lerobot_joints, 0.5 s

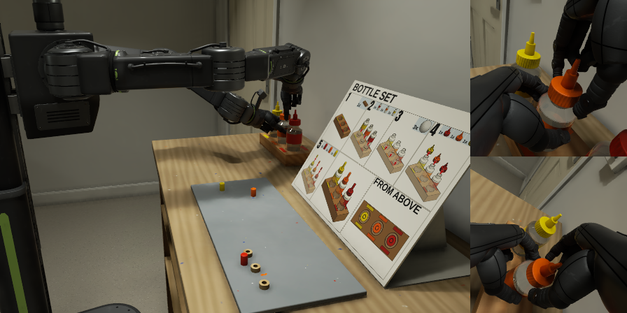R joints 90 21 -90 51 109 -59 -33, 678 -87 126, -1 -2 -100, 53 85 -2, 27, tips 12 13 104, 13 66 105, 5 38 67, -9 34 55, -18 33 48. L joints 85 -4 -109 66 -154 75 -9, 673 -84 79, 71 -42 -57, -51 -86 0, 39, tips 14 -14 105, 20 -65 105, 7 -65 105, -9 -36 47, -18 -35 43. Torso joints 694. Base. Camera 2 -1088 406, 42 85 -33, 89 -45 0
{"right_j1.pos": 90.4, "right_j2.pos": 20.7, "right_j3.pos": -90.3, "right_j4.pos": 50.7, "right_j5.pos": 108.6, "right_j6.pos": -58.6, "right_j7.pos": -33.0, "right_grip.pos": 33, "right_thumb_x.pos": 12.4, "right_thumb_y.pos": 12.7, "right_thumb_z.pos": 104.5, "right_index_x.pos": 13.0, "right_index_y.pos": 66.1, "right_index_z.pos": 105.3, "right_middle_x.pos": 4.7, "right_middle_y.pos": 37.7, "right_middle_z.pos": 66.8, "right_ring_x.pos": -8.6, "right_ring_y.pos": 33.8, "right_ring_z.pos": 54.7, "right_little_x.pos": -18.3, "right_little_y.pos": 32.9, "right_little_z.pos": 48.3, "left_j1.pos": 84.6, "left_j2.pos": -4.2, "left_j3.pos": -109.0, "left_j4.pos": 66.1, "left_j5.pos": -153.7, "left_j6.pos": 75.3, "left_j7.pos": -8.5, "left_grip.pos": 48, "left_thumb_x.pos": 14.2, "left_thumb_y.pos": -13.8, "left_thumb_z.pos": 104.6, "left_index_x.pos": 20.0, "left_index_y.pos": -64.6, "left_index_z.pos": 105.3, "left_middle_x.pos": 6.6, "left_middle_y.pos": -65.3, "left_middle_z.pos": 105.1, "left_ring_x.pos": -8.9, "left_ring_y.pos": -35.7, "left_ring_z.pos": 46.9, "left_little_x.pos": -18.4, "left_little_y.pos": -35.0, "left_little_z.pos": 43.0, "t1.pos": 693.8, "forward.pos": 0.0, "left.pos": 0.0, "turn_left.pos": 0.0}

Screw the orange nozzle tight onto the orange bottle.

{"right_j1.pos": 88.8, "right_j2.pos": 12.6, "right_j3.pos": -86.3, "right_j4.pos": 31.8, "right_j5.pos": 118.2, "right_j6.pos": -70.9, "right_j7.pos": -60.9, "right_grip.pos": 33, "right_thumb_x.pos": 12.2, "right_thumb_y.pos": 13.0, "right_thumb_z.pos": 104.5, "right_index_x.pos": 12.9, "right_index_y.pos": 65.9, "right_index_z.pos": 105.3, "right_middle_x.pos": 4.7, "right_middle_y.pos": 36.6, "right_middle_z.pos": 62.4, "right_ring_x.pos": -8.6, "right_ring_y.pos": 33.8, "right_ring_z.pos": 55.7, "right_little_x.pos": -17.9, "right_little_y.pos": 32.9, "right_little_z.pos": 49.9, "left_j1.pos": 84.2, "left_j2.pos": -4.4, "left_j3.pos": -109.2, "left_j4.pos": 65.7, "left_j5.pos": -153.8, "left_j6.pos": 75.0, "left_j7.pos": -8.4, "left_grip.pos": 29, "left_thumb_x.pos": 15.3, "left_thumb_y.pos": -53.7, "left_thumb_z.pos": 88.6, "left_index_x.pos": 17.7, "left_index_y.pos": -42.7, "left_index_z.pos": 99.3, "left_middle_x.pos": 5.0, "left_middle_y.pos": -43.7, "left_middle_z.pos": 97.8, "left_ring_x.pos": -9.1, "left_ring_y.pos": -35.9, "left_ring_z.pos": 46.5, "left_little_x.pos": -18.1, "left_little_y.pos": -35.0, "left_little_z.pos": 43.2, "t1.pos": 696.3, "forward.pos": 0.0, "left.pos": -0.1, "turn_left.pos": 0.0}
